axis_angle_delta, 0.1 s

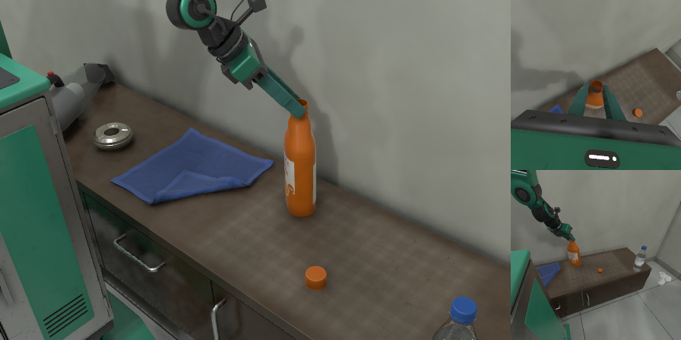R 478 603 245, 39 50 -77, 79 -61 0, 34. Camera 1115 -143 797, -58 57 -58, 73 68 -6

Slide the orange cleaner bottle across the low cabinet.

position: 0.0 -0.1 0.0; rotation: 0.95 0.03 0.30 0.1; gripper: 7.0
